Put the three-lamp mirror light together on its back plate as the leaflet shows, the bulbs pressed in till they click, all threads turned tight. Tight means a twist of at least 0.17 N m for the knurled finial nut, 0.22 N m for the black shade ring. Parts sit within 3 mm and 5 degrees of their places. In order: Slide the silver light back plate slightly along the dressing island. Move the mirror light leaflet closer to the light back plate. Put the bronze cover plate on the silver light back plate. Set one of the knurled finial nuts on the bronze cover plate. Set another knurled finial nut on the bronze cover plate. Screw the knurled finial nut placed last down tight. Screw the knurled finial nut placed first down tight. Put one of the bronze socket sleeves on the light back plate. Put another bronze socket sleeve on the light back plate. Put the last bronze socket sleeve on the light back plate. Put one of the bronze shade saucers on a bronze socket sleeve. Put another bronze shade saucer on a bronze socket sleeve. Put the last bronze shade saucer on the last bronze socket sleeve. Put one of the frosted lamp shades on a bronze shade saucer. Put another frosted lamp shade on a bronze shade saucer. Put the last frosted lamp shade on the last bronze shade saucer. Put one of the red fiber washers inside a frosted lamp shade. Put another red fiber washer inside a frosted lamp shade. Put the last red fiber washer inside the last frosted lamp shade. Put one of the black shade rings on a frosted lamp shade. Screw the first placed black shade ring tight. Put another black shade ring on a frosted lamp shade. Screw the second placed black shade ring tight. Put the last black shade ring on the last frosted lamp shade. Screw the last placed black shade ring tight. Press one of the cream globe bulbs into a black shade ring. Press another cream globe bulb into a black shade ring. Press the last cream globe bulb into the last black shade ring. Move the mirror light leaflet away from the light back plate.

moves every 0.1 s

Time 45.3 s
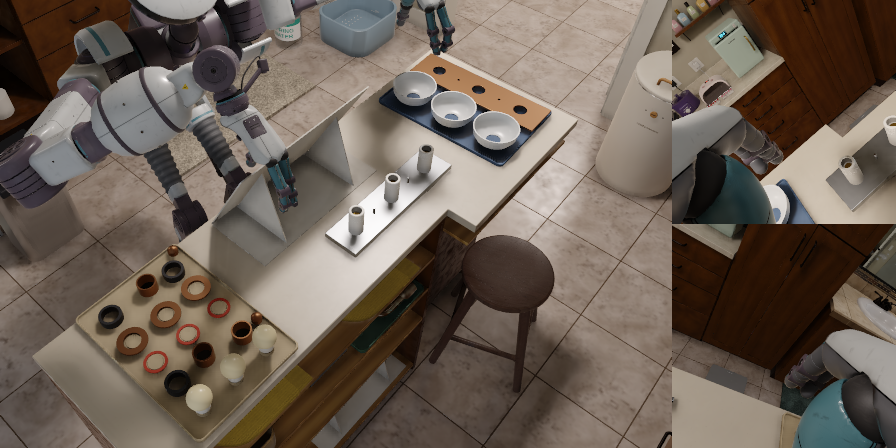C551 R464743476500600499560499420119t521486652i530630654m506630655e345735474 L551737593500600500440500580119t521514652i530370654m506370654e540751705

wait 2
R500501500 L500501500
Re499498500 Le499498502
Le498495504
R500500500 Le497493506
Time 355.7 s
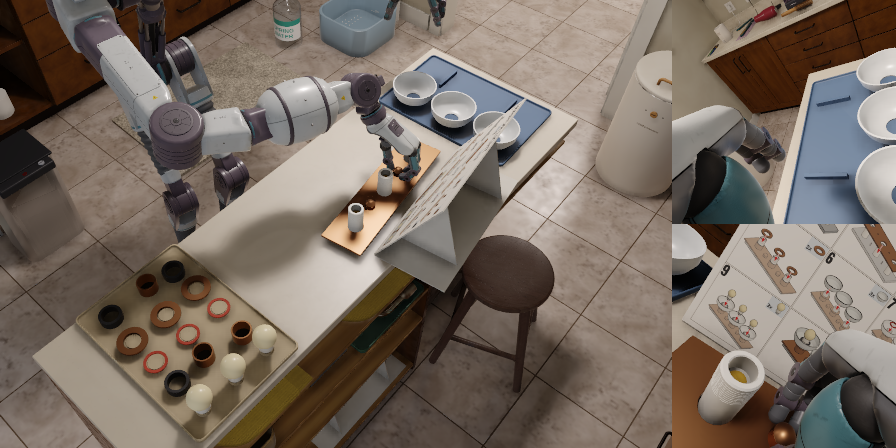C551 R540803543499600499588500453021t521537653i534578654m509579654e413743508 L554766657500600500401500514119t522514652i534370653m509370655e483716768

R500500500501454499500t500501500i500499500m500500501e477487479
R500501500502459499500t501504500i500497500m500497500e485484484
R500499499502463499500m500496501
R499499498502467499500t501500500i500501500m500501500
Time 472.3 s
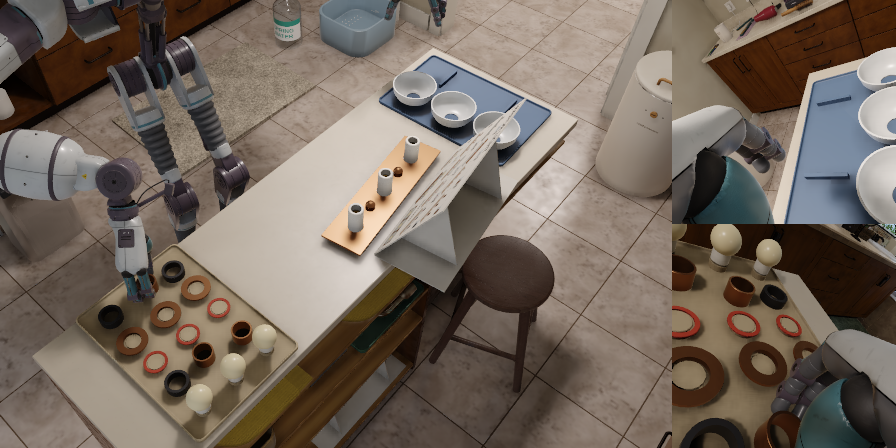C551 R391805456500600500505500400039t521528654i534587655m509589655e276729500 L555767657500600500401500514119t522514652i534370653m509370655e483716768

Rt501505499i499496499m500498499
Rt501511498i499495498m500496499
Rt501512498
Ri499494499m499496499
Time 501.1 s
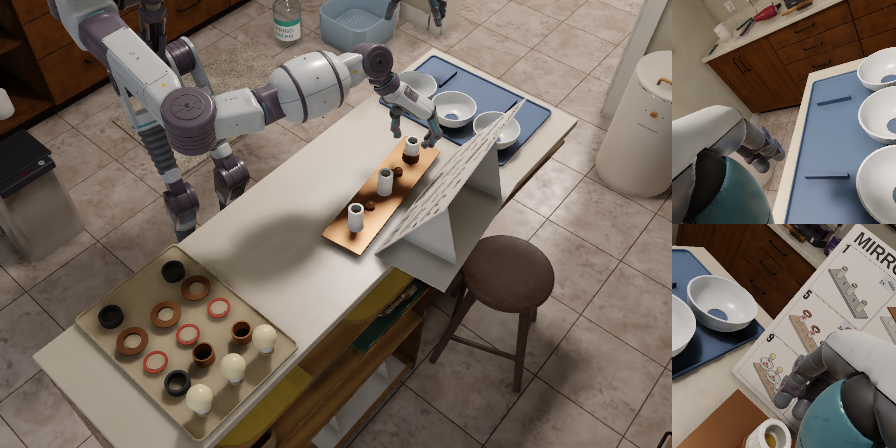C551 R548785556500600500594500467056t521520654i534596655m509596654e420736512 L555767657500600500401500514119t522514652i534370653m509370655e483716768

R474476466500496500500e470488472
R466489456501495500500e459496467
R463497454501495500500e455499468
R463502455501495501500e454501471
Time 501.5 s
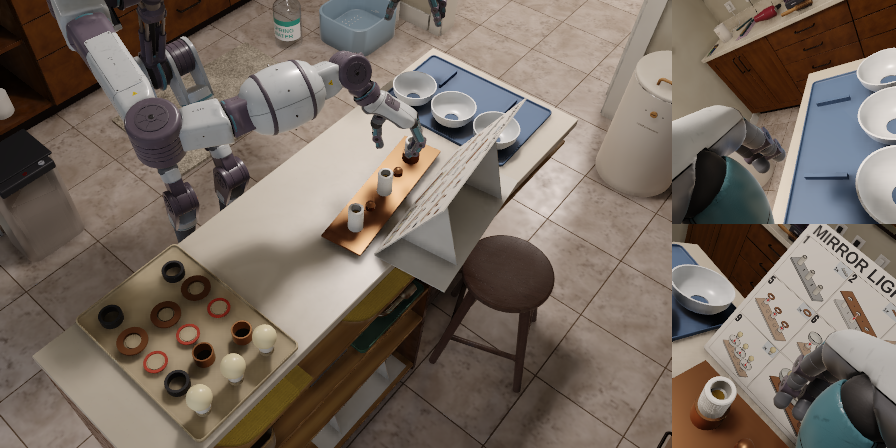C551 R536781541501600500596499473056t521520654i534596655m509596654e405733500 L554767657500600500401500514119t522514652i534370653m509370655e483716768

R463504456500495501500e454502474
R464504456500495501500e455502477
R464504455501495501500e454501479
R464502455501495500500e454499481
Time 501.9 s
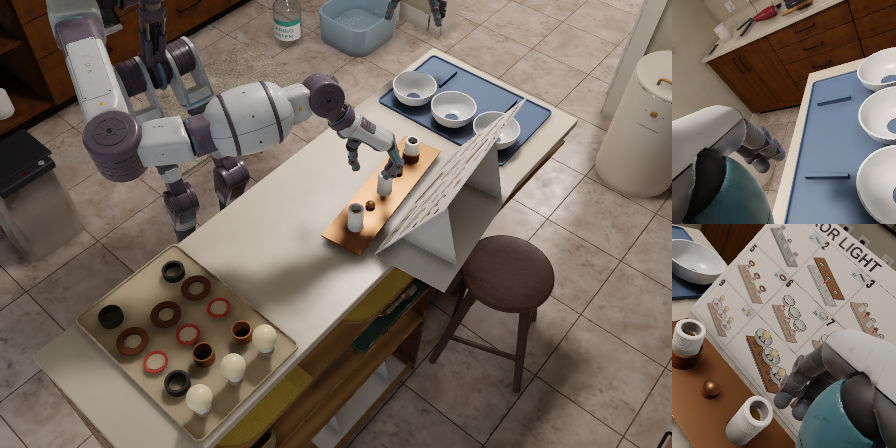C551 R521782523500600500598500480056t521520654i534596655m509596654e386733490 L555767657500600499401500514119t522514652i534370653m509370655e483716768

R463503454500495500500e454499483
R463504455500495501500e455500486
R464503455501495501500e457499489
R465503455501495500500e458498490
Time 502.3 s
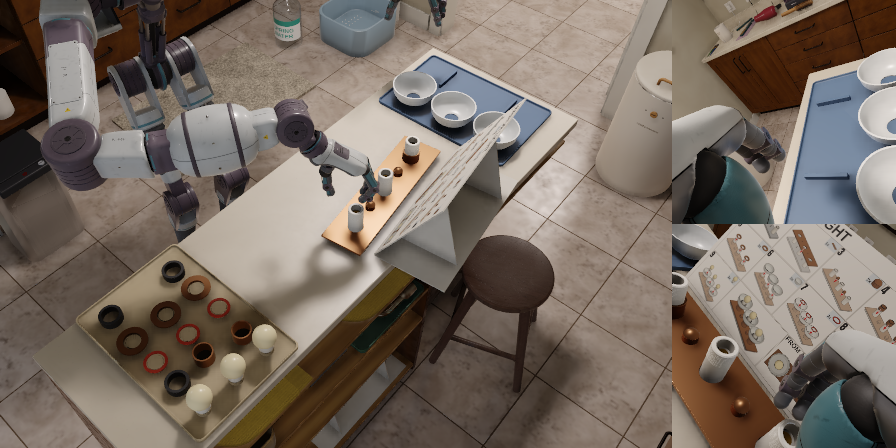C551 R506783505500600500599500487056t521520654i534596655m509596654e367733484 L554767657500600499401500514119t522514652i534370653m509370655e483716768

R464503455500495500500
R463504455500496500500
R464502455500496500500
R464504456501495501500e465498497
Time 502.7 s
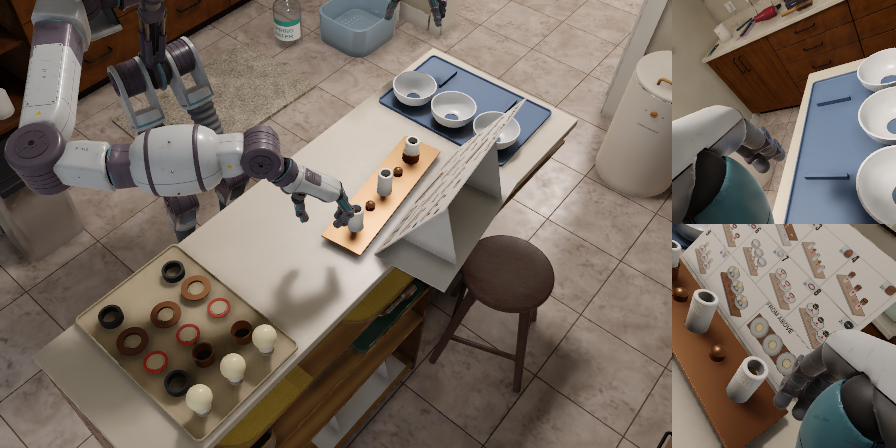C551 R490785486501600499600499494056t521520654i534596655m509596654e350733482 L555767657500600499401500514119t522514652i534370653m509370655e483716768

R464503456501495501500e468497498
R464502455500495500500e469498499
R464503455500495500500e471501501
R464503455500495500500e475500501
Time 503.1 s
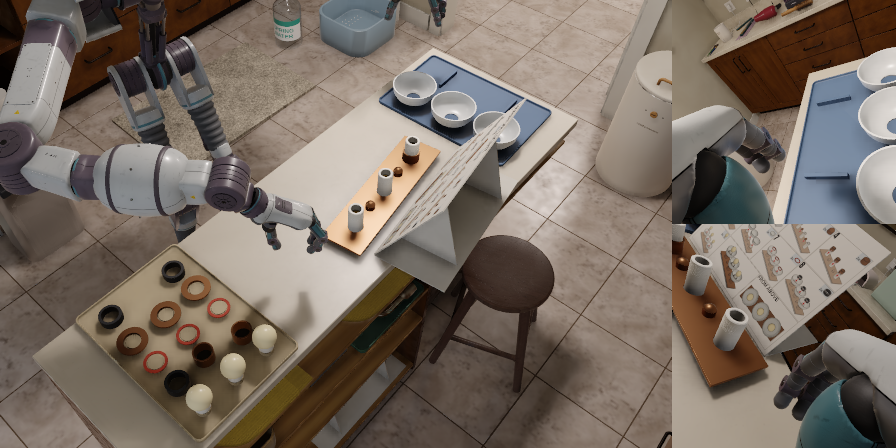C551 R473786466501600500600499503056t521520654i534596655m509596654e337733482 L555767657500600499401500514119t522514652i534370653m509370655e483716768

R464503455500495501500e478500501
R464504456500495501500e481501501
R464503456500495500500e483501502
R465502455500496500500e486501502
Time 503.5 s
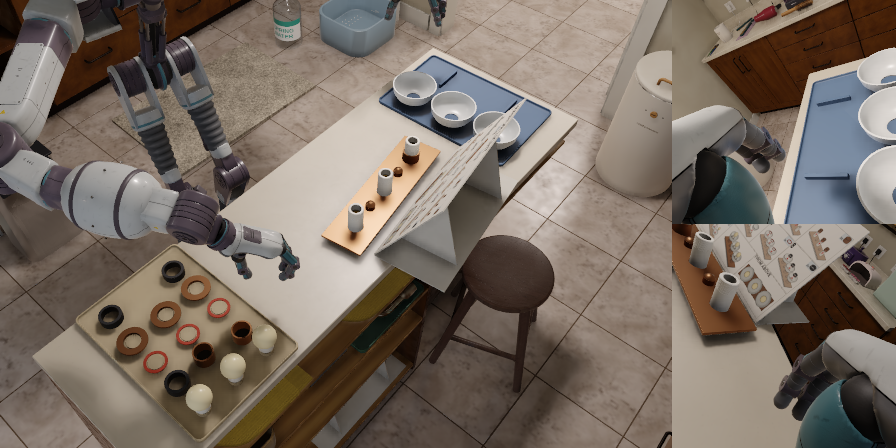C551 R458787447501600500599499510056t521520654i534596655m509596654e328733482 L555767657500600500401500514119t522514652i534370653m509370655e483716768

R464504455500496501500e491501501
R464505456500495501500e493502501
R464502455500495500500e495500501
R464503455500495500500e499500500
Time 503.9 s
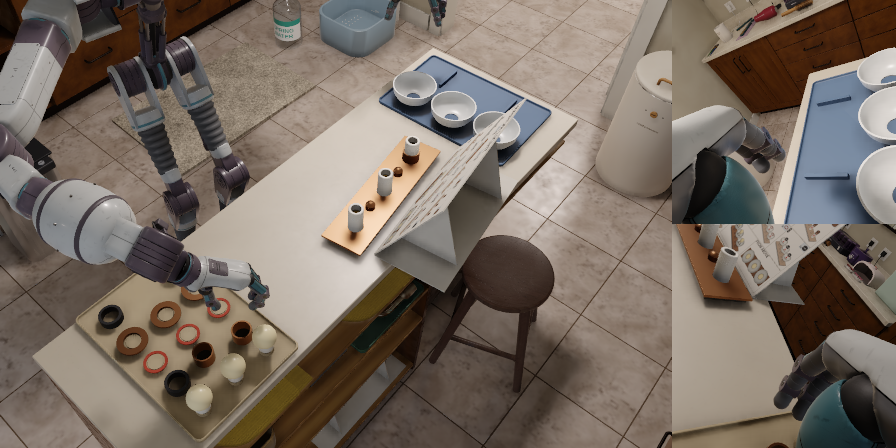C551 R443788429501600500599499517056t521520654i534596655m509596654e324734483 L555767657500600500401500514119t522514652i534370653m509370655e483716768

R465503456500495501500e503499500
R468503460499496501500e506499499
R472501465499496501500e508498499
R480501475e507498499
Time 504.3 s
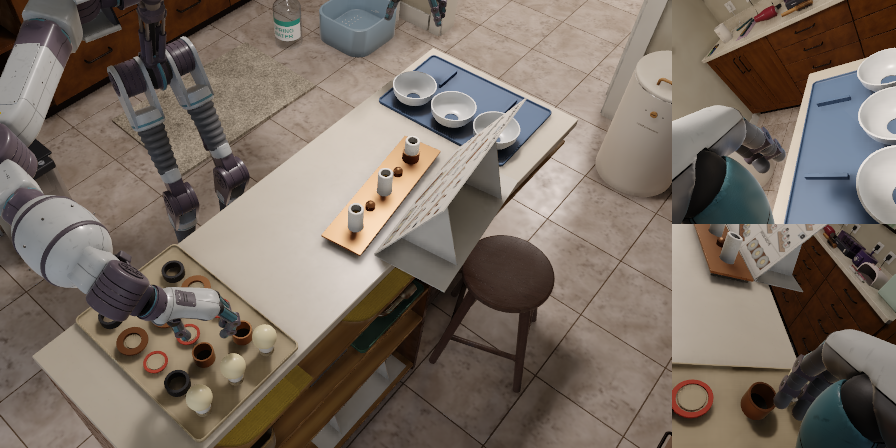C551 R430789414501600500597499523056t521520654i534596655m509596654e326734483 L555767657500600500401500514119t522514652i534370653m509370655e483716768

R488501485500498501500e506498499
R495500493
hold
hold
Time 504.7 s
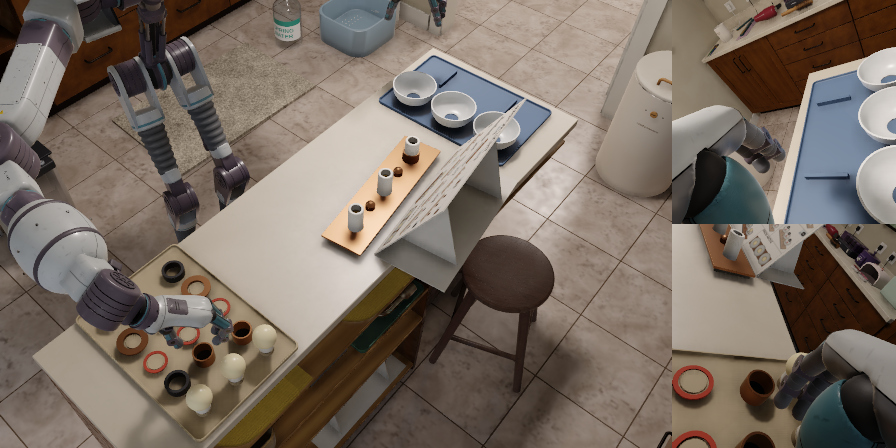C551 R428789411500600500597500524056t521520654i534596655m509596654e328733482 L555767657500600500401500514119t522514652i534370653m509370655e483716768

hold
hold
hold
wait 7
R500512501
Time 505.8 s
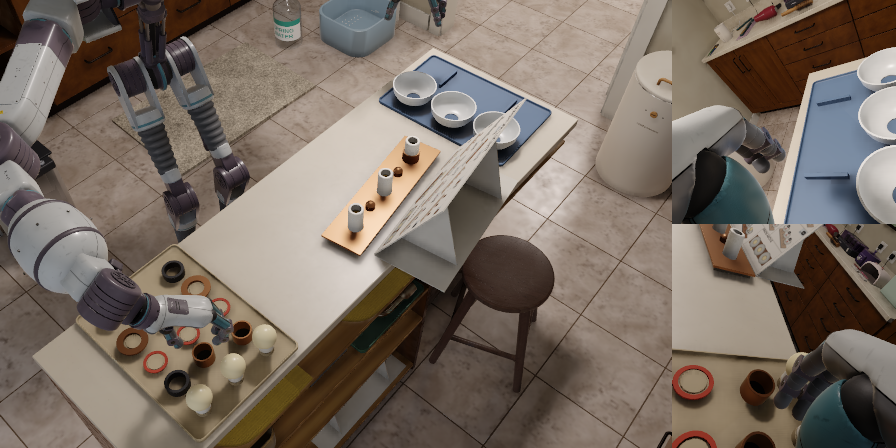C551 R428790411500600500597500524056t521520654i534596655m509596654e328733482 L555767657500600500401500514119t522514652i534370653m509370655e483716768

R500524501
R500531502
R500527500
R499524500
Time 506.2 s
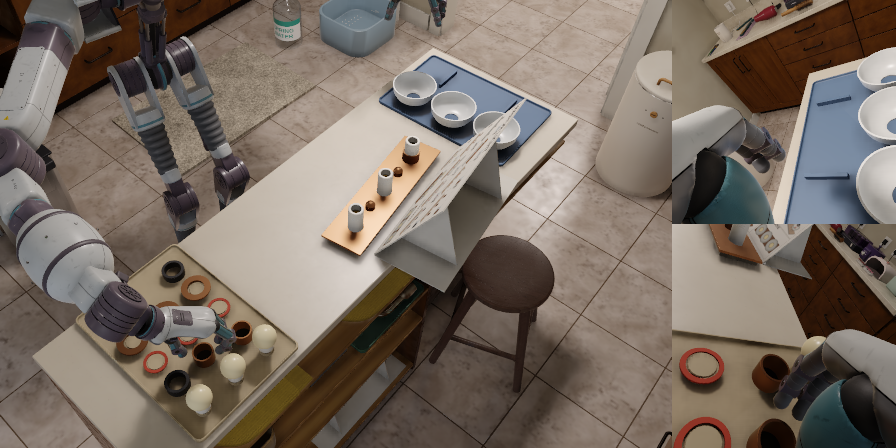C551 R428801411500600500597500524056t521520654i534596655m509596654e329738483 L555767657500600500401500514119t522514652i534370653m509370655e483716768

R500520501
R500512501
hold
hold
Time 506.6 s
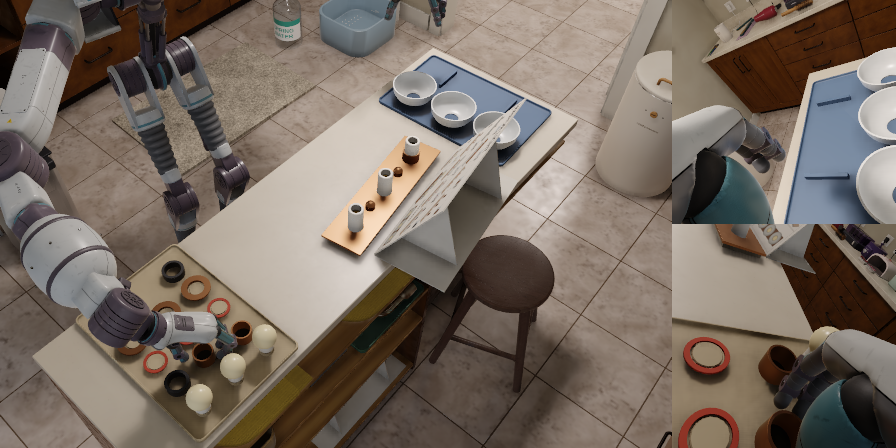C551 R428805411500600500597500524056t521520654i534596655m509596654e330741484 L555767657500600500401500514119t522514652i534370653m509370655e483716768

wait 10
Rt500501500i500498500
Rt500505500i500495500m501496500
Rt500508500i500492500m501493500
Rt500510500i500490500m500490500
Rt500510500m500494500
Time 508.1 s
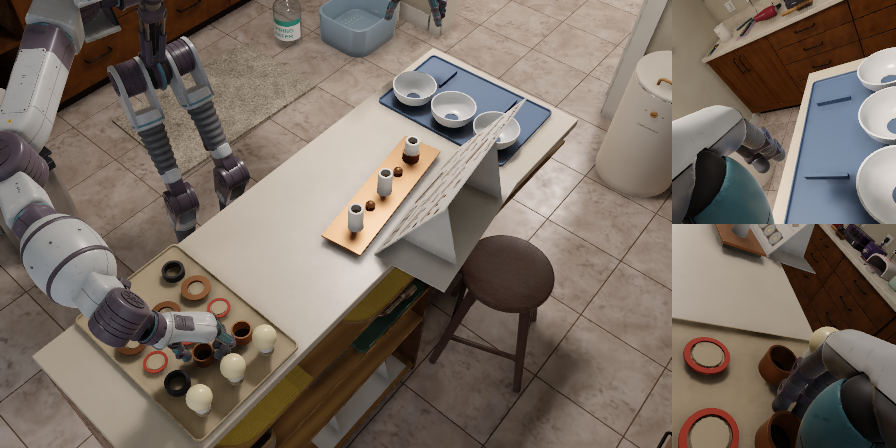C551 R428806411500600500597500524041t521527654i534588655m509589655e330741484 L555767657500600500401500514119t522514652i534370653m509370655e483716768

Rt500500499i500494500m500499500
Rt500503499i499497499m500498499
R500501500t501508498i499495498m500496498
Ri499497499
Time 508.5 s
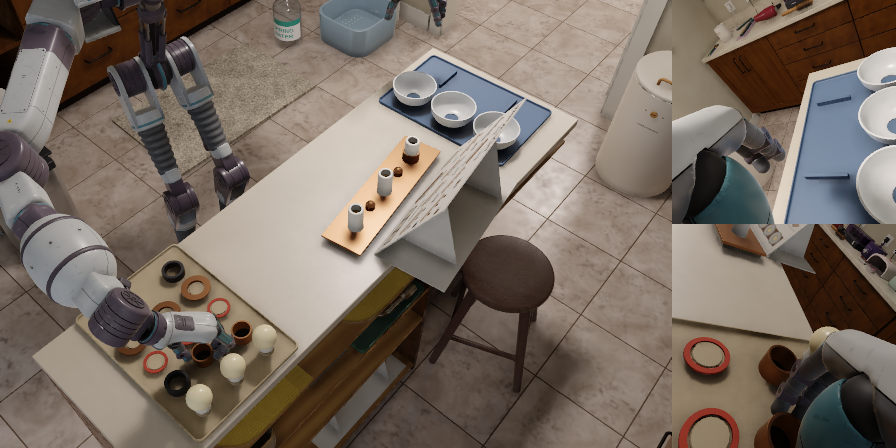C551 R428806411500600500597500524039t521527653i534585655m509588654e330741484 L555767657500600500401500514119t522514652i534370653m509370655e483716768

Rt501510498i500496499
hold
hold
Rt501508499i499495499
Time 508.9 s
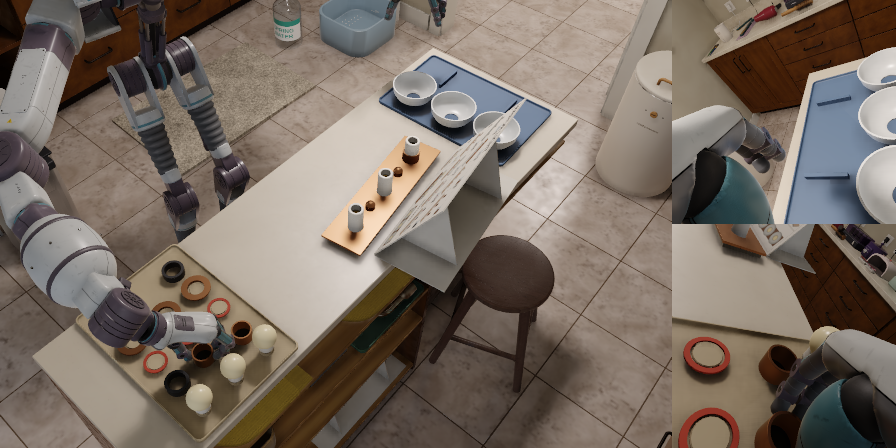C551 R428806411500600500597500524038t521528653i534586655m509588654e330741484 L555767657500600500401500514119t522514652i534370653m509370655e483716768

hold
hold
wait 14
R501487501e496490499
R504473504
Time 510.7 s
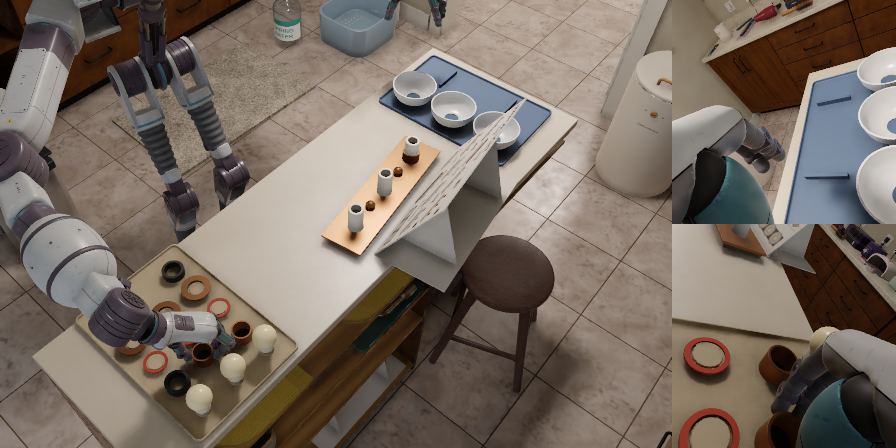C551 R428806412500600500597500524038t521528653i534586655m509588654e329740484 L555767657500600500401500514119t522514652i534370653m509370655e483716768

R513462514
R522466527
R531472536
R536480541t501510499i499494499m500496500e499493499
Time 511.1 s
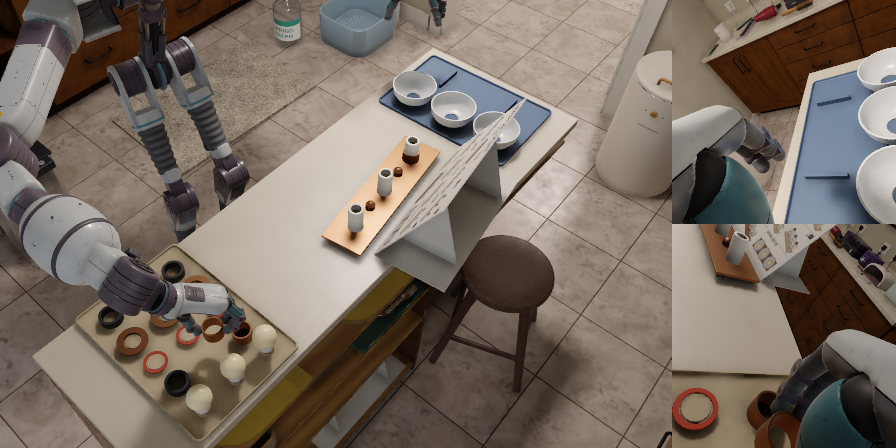C551 R436790421500600500597500524038t521528653i534586655m509588654e327735483 L554767657500600500401500514119t522514652i534370653m509370655e483716768

R538489543t501511498m499495499e503496499
R538491544t501512498i499493499e506498499
R538495545e510500499
R538496545e512500499
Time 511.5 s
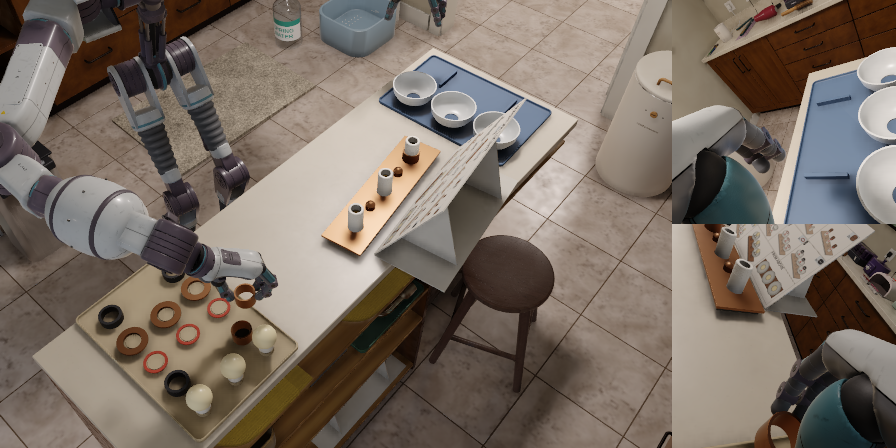C551 R452787439499600500597501524038t521528653i534586655m508587654e329734482 L555767657500600500401500514119t522514652i534370653m509370655e483716768

R538496544e515500499
R538497544e518501499
R538496544e520500499
R538496544e522500500
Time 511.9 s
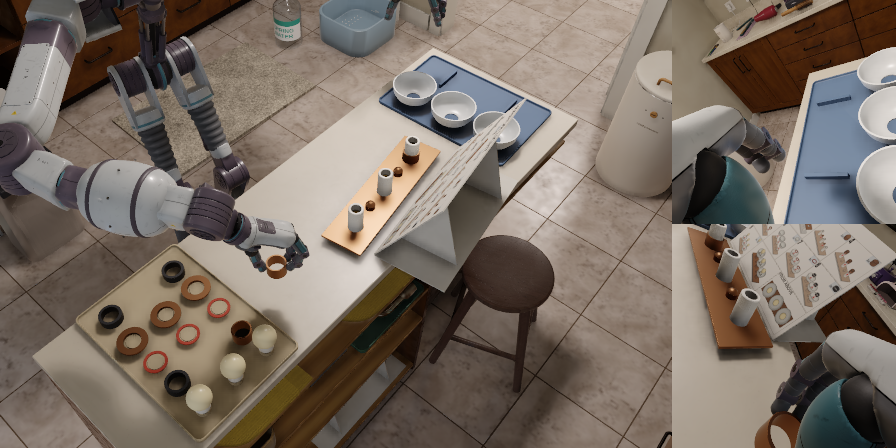C551 R468785457499600500597501524038t521528653i534586655m508587654e337733482 L555767657500600500401500514119t522514652i534370653m509370655e483716768

R538497544e525500500
R538496544t500510498i499494498e527500501
R538497544t500511498i499493498e529500501
R538496544t500508498i500495498m501497499e531499502
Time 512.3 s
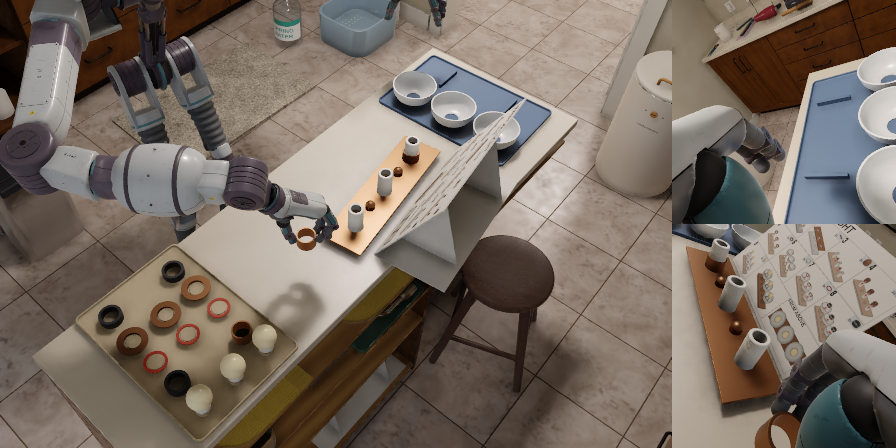C551 R484784475500600500597500524038t521528653i533585655m508587654e348733482 L555767657500600500401500514119t522514652i534370653m509370655e483716768

R538498545i500495499e532499503
R538496545e534498504
R538496544t501510498m500496499e536498506
R538497544t501509499e537499507
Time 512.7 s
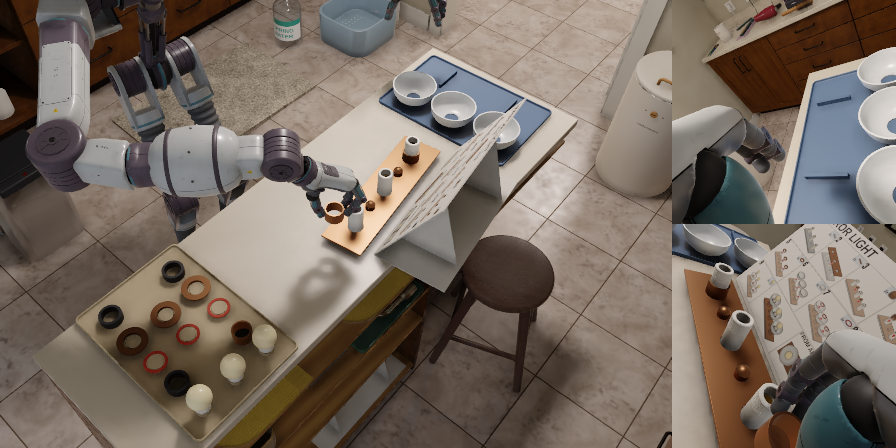C551 R500783493499600500597501524038t521528653i534585655m510588654e362732483 L555767657500600500401500514119t522514652i534370653m509370655e483716768

R539496544e538498509
R538497544e539498510
R538495544e540497512
R537497544t501510498i499494499e540498514
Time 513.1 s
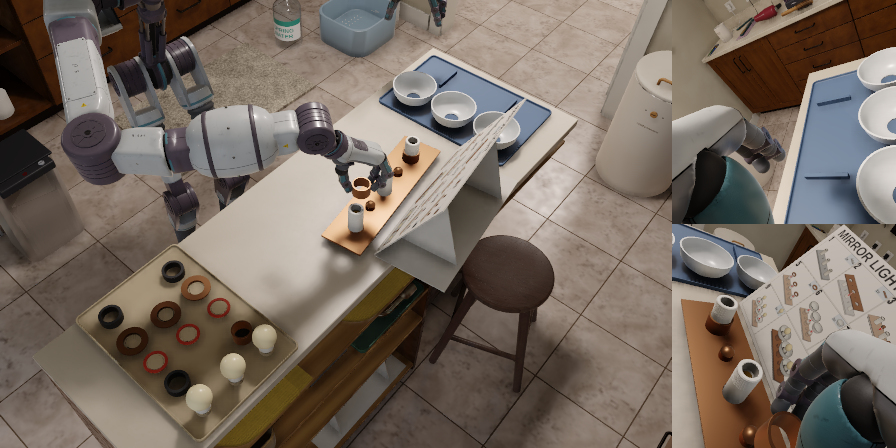C551 R514781509500600500597500524038t521528653i534585655m509588654e379731487 L555767657500600500401500514119t522514652i534370653m509370655e483716768

R535497542t502512498m499495499e538498515
R532497536e534497514
R523498527
R515498517t501511498
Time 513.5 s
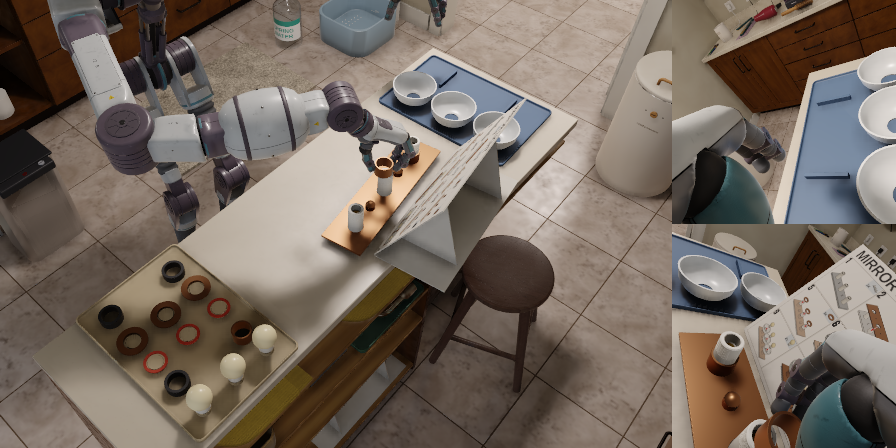C551 R529780526499600500597501524038t521528653i534586655m509588655e393730493 L555767657500600500401500514119t522514652i534370653m509370655e483716768

R506498507i499493498
Rt501508499i499495499m500496499
R499500500
R500500500
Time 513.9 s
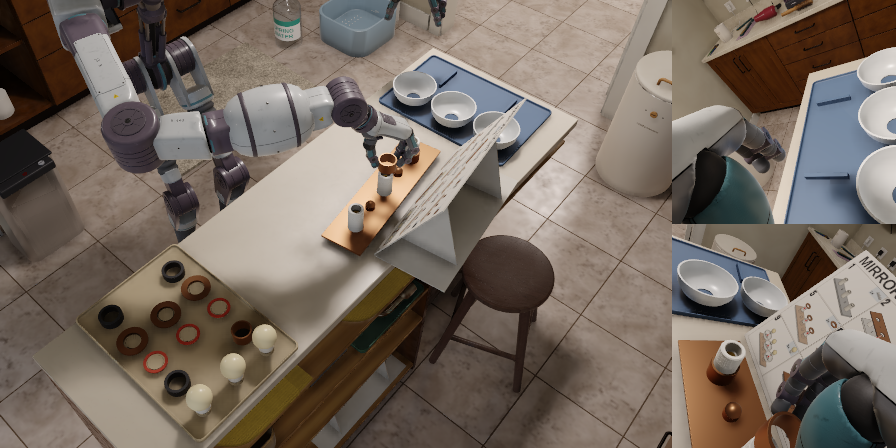C551 R531780528500600500597500524038t521528653i534585655m509587654e395730494 L555767657500600500401500514119t522514652i534370653m509370655e483716768

Rm500497499
hold
hold
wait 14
Rt500509498
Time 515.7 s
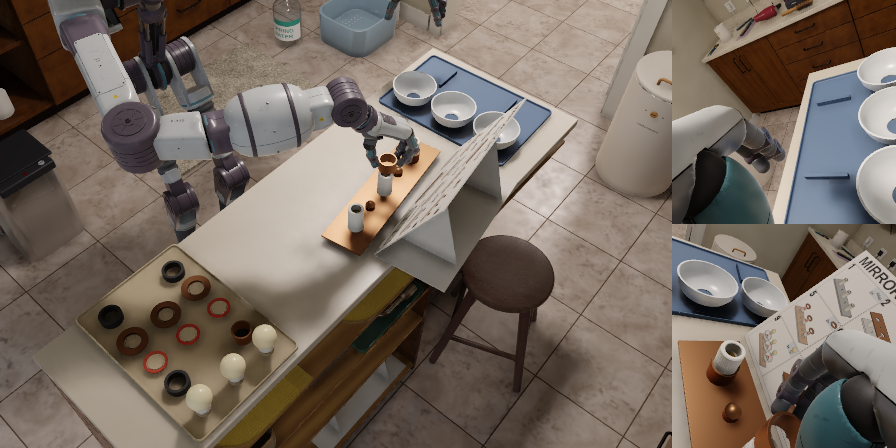C551 R531780528500600500597500524038t521528653i534586655m509587654e395730494 L555767657500600500401500514119t522514652i534370653m509370655e483716768

hold
hold
hold
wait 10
R499506500
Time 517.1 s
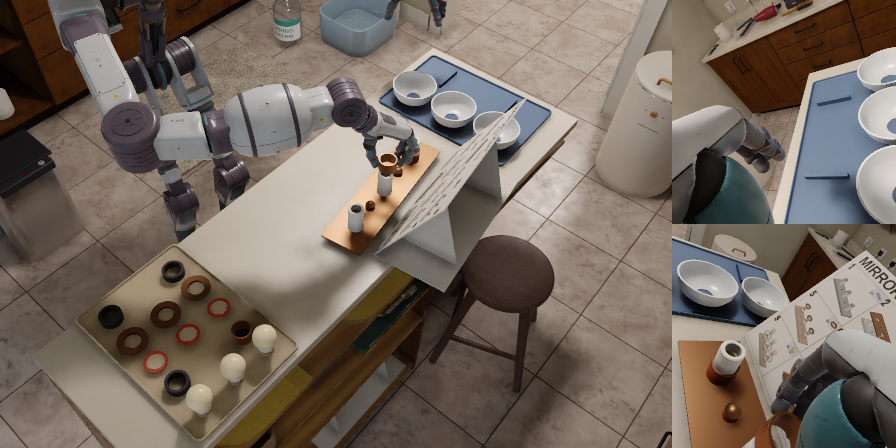C551 R531780528500600500597500524038t521528653i534586655m509588654e395730494 L555767657500600500401500514119t522514652i534370653m509370655e483716768

R498512500
R498515500
R499514499
R500517500
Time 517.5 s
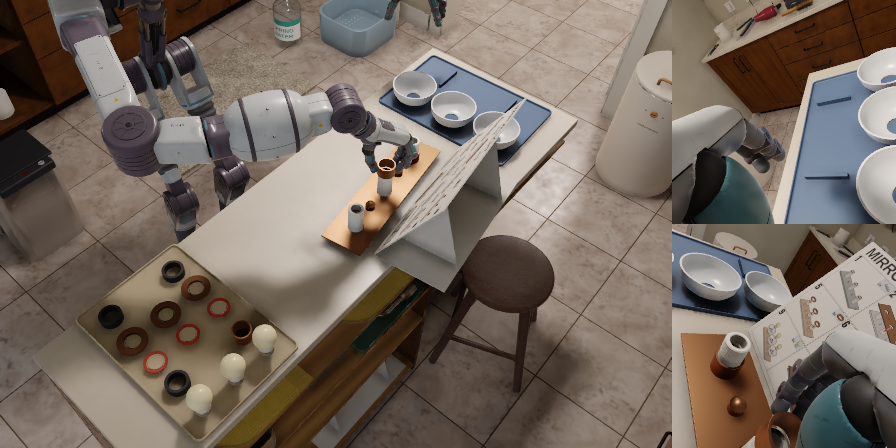C551 R530784528500600500597500524038t521528653i534586655m509588654e394733494 L555767657500600500401500514119t522514652i534370653m509370655e483716768

R500521500
R500524500e499510502
R500527500e499511502
R500527500e499512503
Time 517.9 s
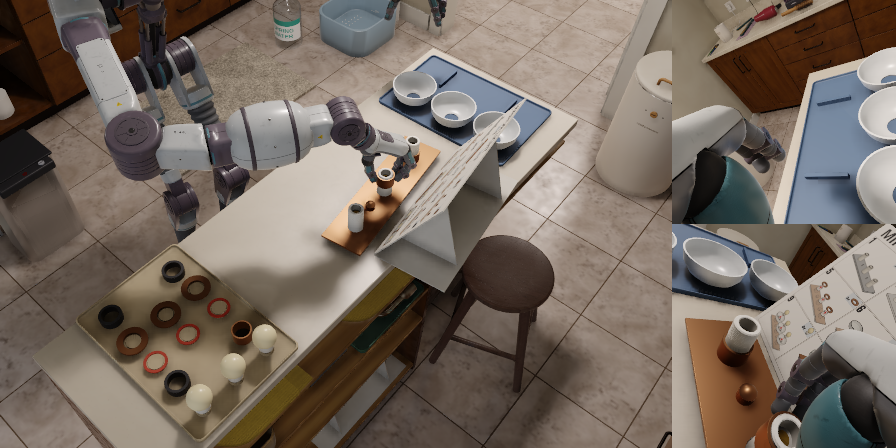C551 R530795528500600500597500524038t521528653i534586655m509588654e394738495 L555767657500600500401500514119t522514652i534370653m509370655e483716768

R499524500
R500513500
hold
hold
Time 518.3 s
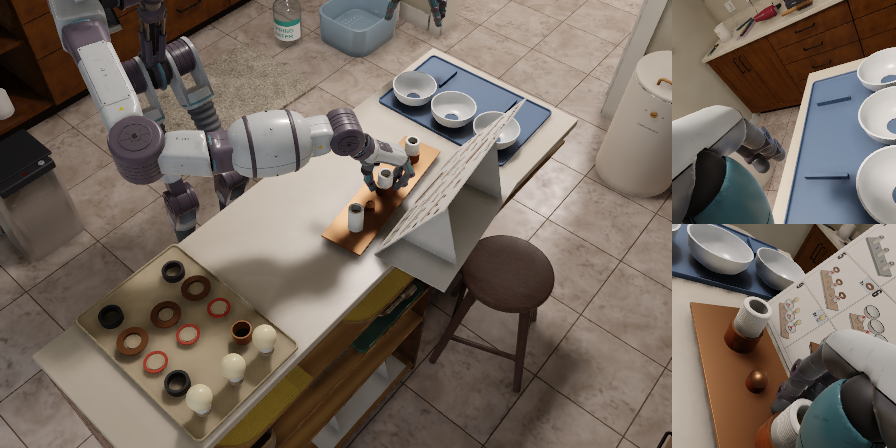C551 R530801528500600500597500524038t521528653i534586655m509588654e394741496 L555767657500600500401500514119t522514652i534370653m509370655e483716768

hold
hold
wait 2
Rt500506499i499496499m500497499
Rt500502500i500499500m500499500
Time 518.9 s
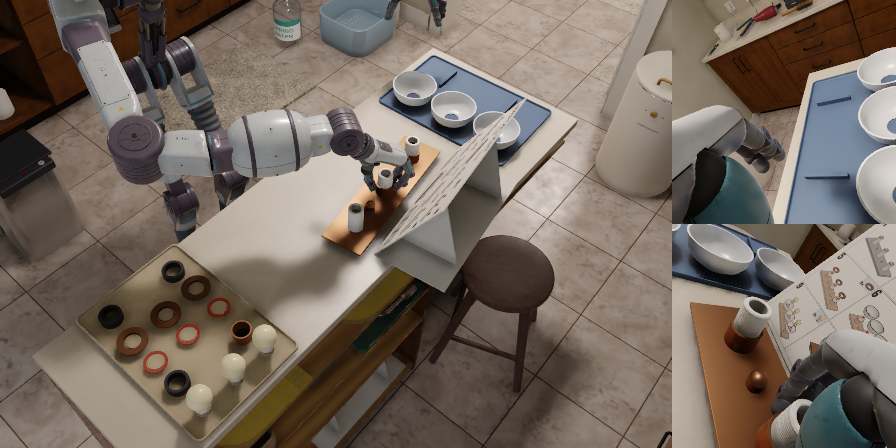C551 R530801528500600500597500524038t521528653i534586655m509588654e394741496 L555767657500600500401500514119t522514652i534370653m509370655e483716768

Rt500499500i500501500m500501500
hold
Rt500499500i500501500m500501500
Ri500501500m500501500
Rt500497500i500504500m500504500
Rt500494500i500509500m500507500
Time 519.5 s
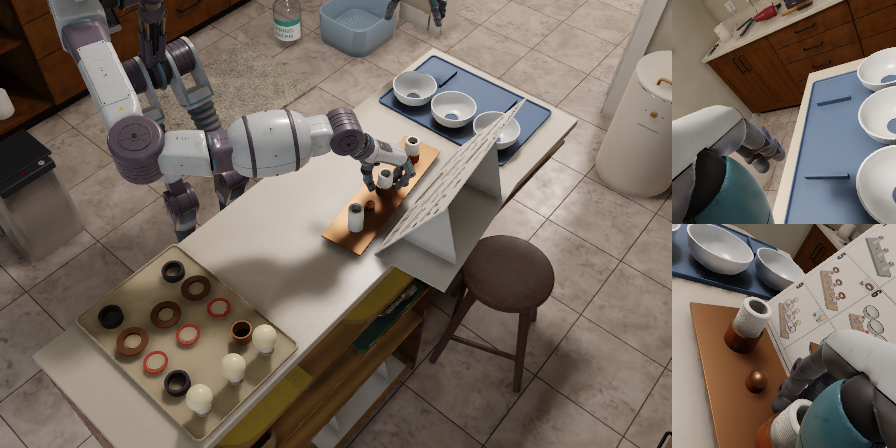C551 R530801528500600500597500524045t521524653i534590655m509591655e394741496 L555767657500600500401500514119t522514652i534370653m509370655e483716768

hold
Rt501497500m500503500
hold
hold
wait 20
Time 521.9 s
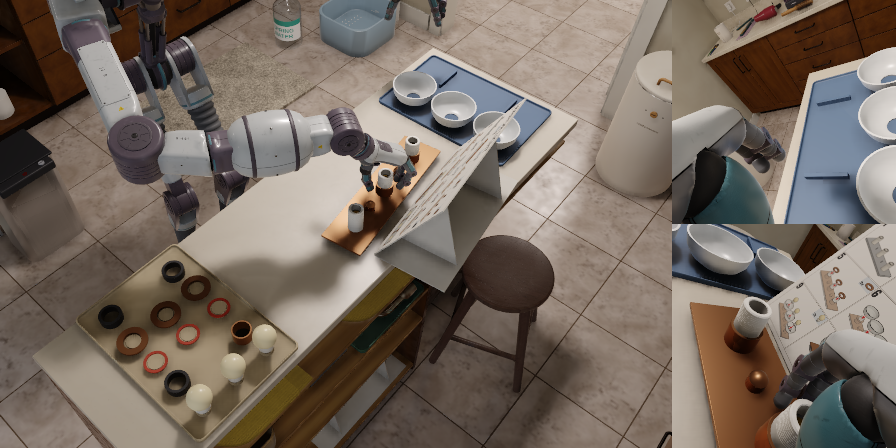C551 R530801528500600500597500524055t521521653i534596655m509596655e394741496 L555767657500600500401500514119t522514652i534370653m509370655e483716768

R500487500
R500474499
R499460498
R495458495i500499500e496477493
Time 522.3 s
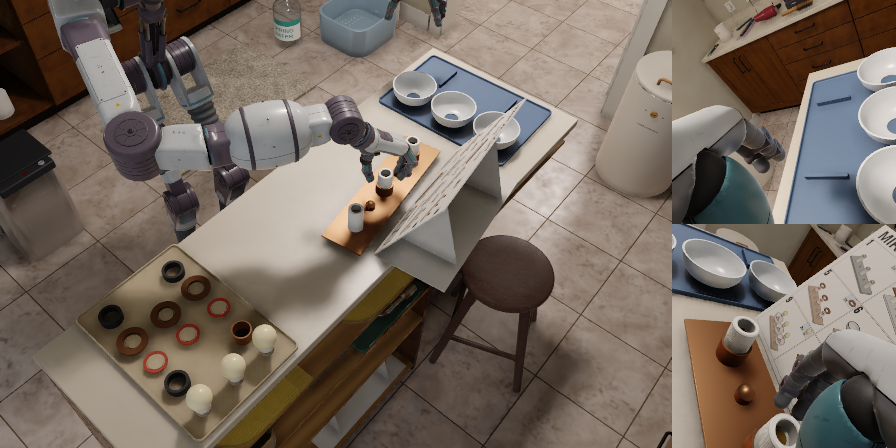C551 R529790528500600500597500524055t521521653i534596655m509596655e394737495 L555767657500600500401500514119t522514652i534370653m509370655e483716768

R485464481500499500500e485479488
R474476466500497500500e472487485
R466492456501496501500e464499484
R464499453501496500500e463502486
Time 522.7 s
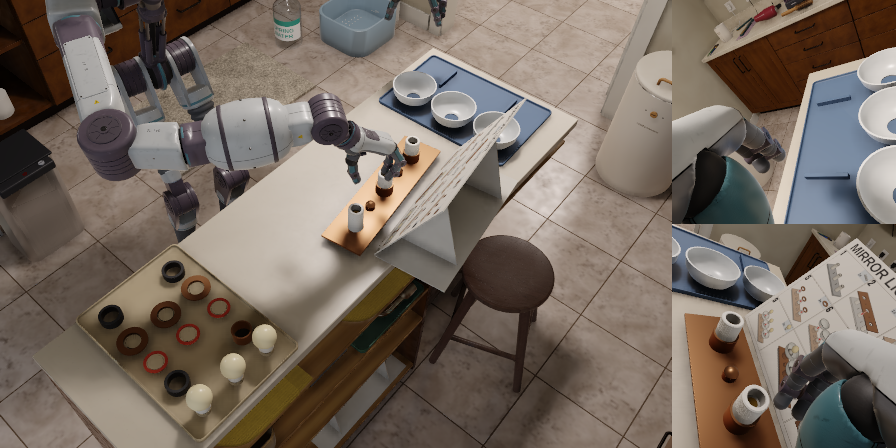C551 R519781514500600500596500528055t521520653i534595655m509596655e384731489 L554767657500600500401500514119t522514652i534370653m509370655e483716768

R464505453501497500500e463504487
R465503454500497500500
R465505455500496501500
R465504455500496501500
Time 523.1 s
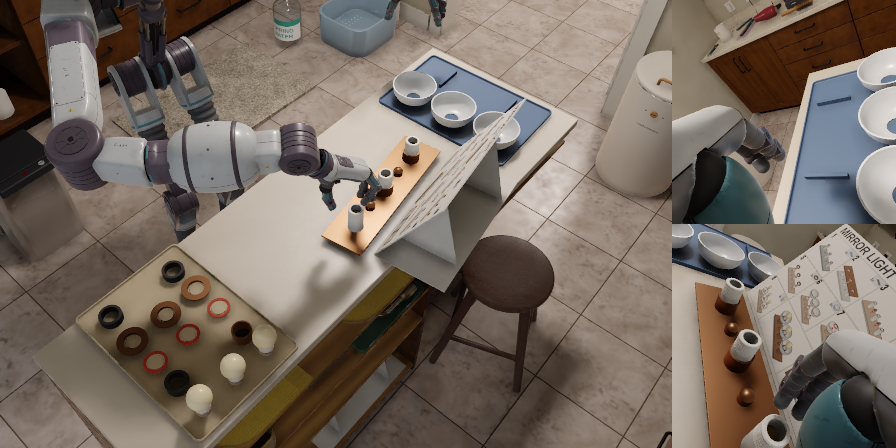C551 R504783495501600500594499533055t521520653i534595655m509596655e369734485 L555767657500600500401500514119t522514652i534370653m509370655e483716768

R465505455500496501500e471502494
R465505454500497501500e472501495
R465504454500497500500e474501496
R465504455500497500500e476502497
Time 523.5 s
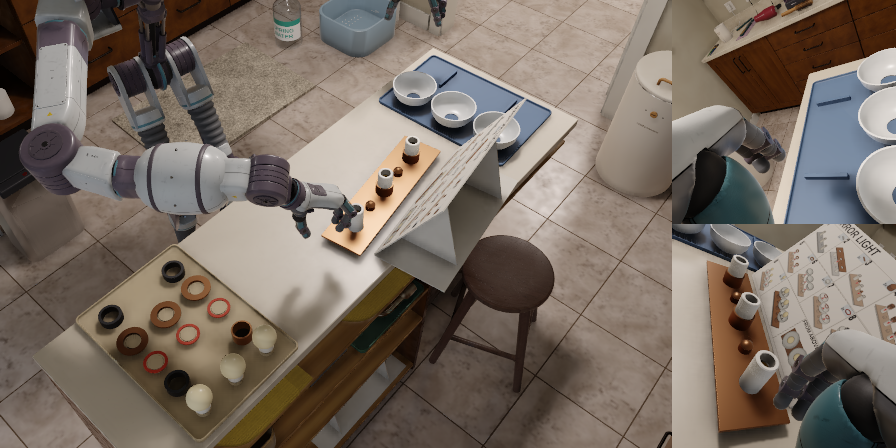C551 R491784479501600500593499537055t521520653i534595655m509596655e356735483 L555767657500600500401500514119t522514652i534370653m509370655e483716768

R465505455500496501500e478501498
R465505455500496501500e481501498
R465504455500496501500e483501499
R465504455500497501500e485500499
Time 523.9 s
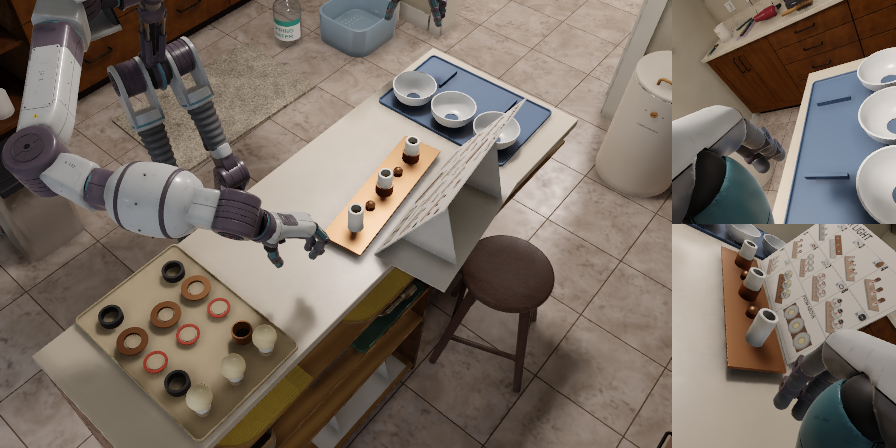C551 R474786458500600500590500543055t521520653i534595655m509596655e348736482 L555767657500600500401500514119t522514652i534370653m509370655e483716768

R465503454500497500500e488499499
R465505454500497500500e491499500
R465504454500496501500e495498500
R465505455500496501500e498497500
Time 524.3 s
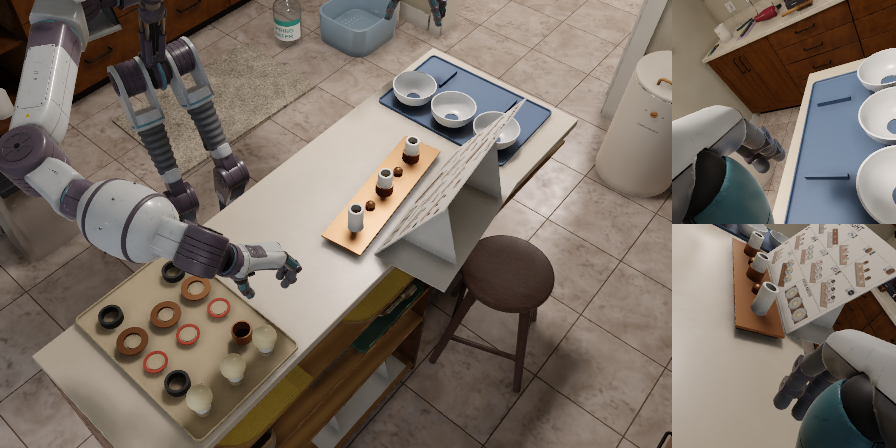C551 R459788439501600501588499548055t521520653i534595655m509596655e344735482 L554767657500600500401500514119t522514652i534370653m509370655e483716768

R467506458499497501500
R471503462499498501500
R478503472499498501500
R486502482
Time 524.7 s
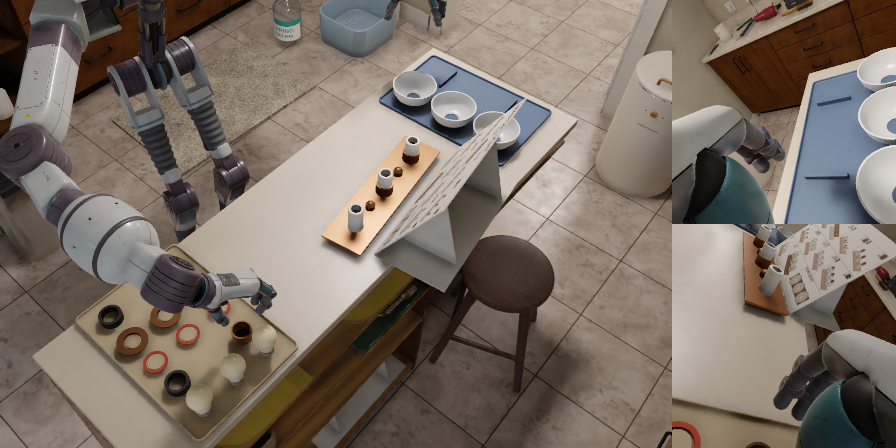C551 R448790425501600500586499551055t521520653i534595655m509596655e344735482 L554767657500600500401500514119t522514652i534370653m509370655e483716768

R494500491
R498500497500500501500
hold
hold
hold
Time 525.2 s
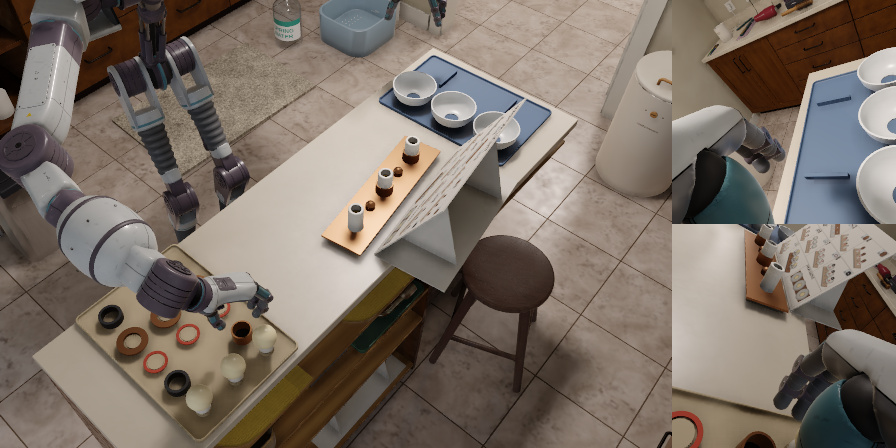C551 R447790424500600500586500551055t521520653i534595655m509596655e345735482 L555767657500600500401500514119t522514652i534370653m509370655e483716768

hold
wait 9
R500512501
R499524501
R499531502e501511502
